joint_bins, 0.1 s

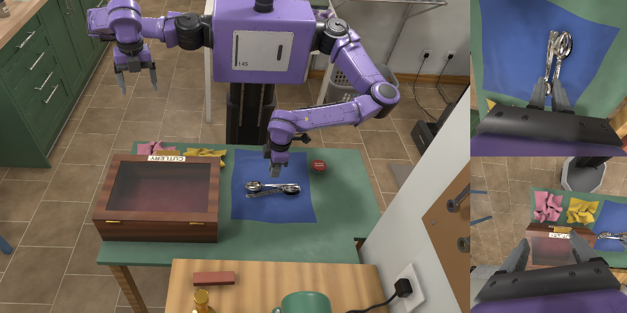R joints 75 93 136 126 -7 -152 86, 334 -375 343, 0 -1 -100, -26 97 0, 79. L joints 73 30 95 105 -69 -110 25, 442 48 98, 0 0 -100, 100 8 0, 18. Torso joints 832. Base. Camera 1150 -117 931, -68 3 -73, 0 100 4

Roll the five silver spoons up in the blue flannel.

140 119 113 129 121 133 123 207 128 129 128 128 128 128 126 56 128 128 128 128
